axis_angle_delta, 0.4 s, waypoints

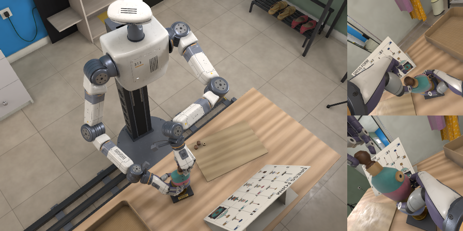R 582 -111 156, 14 93 -34, 99 -15 1, 51, tips 16 13 124, 22 79 126, 5 80 125, -11 80 122, -27 76 109. L 591 -103 305, -1 0 -100, -100 0 1, 25, tips 13 -17 125, 15 -70 125, 7 -43 75, -10 -40 66, -22 -39 60. Base. Camera 1061 -454 1673, -45 29 -84, 55 84 0

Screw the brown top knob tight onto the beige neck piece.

right position: -0.1 0.0 -0.8; rotation: -0.64 0.68 0.36 0.6; gripper: 3.6; thumb: -0.4 3.7 -1.0; index: -0.2 -1.8 -0.3; middle: -0.1 -1.3 -0.2; ring: 0.0 -0.4 0.0; little: 0.0 -0.1 0.0
left position: 0.5 0.4 -0.2; rotation: 0.59 -0.67 0.44 0.2; gripper: 0.8; thumb: 0.0 -1.7 -0.2; index: 0.0 0.0 0.0; middle: 0.0 0.0 -0.1; ring: 0.0 0.0 0.0; little: 0.0 0.0 0.0
base: 0.0 0.0 0.0
